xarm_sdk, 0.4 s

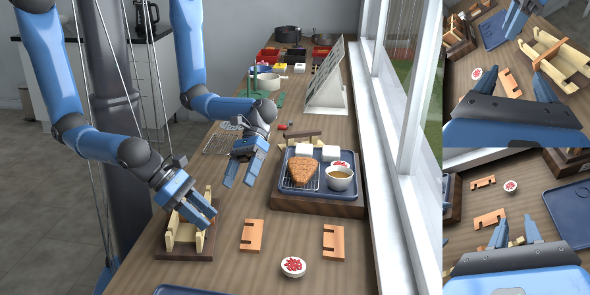R 580 -12 118, 60 49 -64, 63 -78 0, 35. L 499 125 130, 46 -69 -57, -87 -23 -43, 73. Base. Camera 1281 -362 682, -78 44 -44, 50 86 -3
right.set_servo_cartesian([580.3, -11.7, 118.2, -179.8, -50.5, 39.0])
right.set_gripper_position(316)
left.set_servo_cartesian([498.5, 125.3, 129.9, -142.8, -44.7, -103.6])
left.set_gripper_position(660)
base.move(0.0, 0.0, 0.0)

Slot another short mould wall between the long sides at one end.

right.set_servo_cartesian([580.8, -11.1, 117.8, -179.8, -50.5, 39.0])
left.set_servo_cartesian([505.5, 144.8, 102.3, -163.1, -42.5, -71.5])
base.move(0.1, 0.1, 0.0)
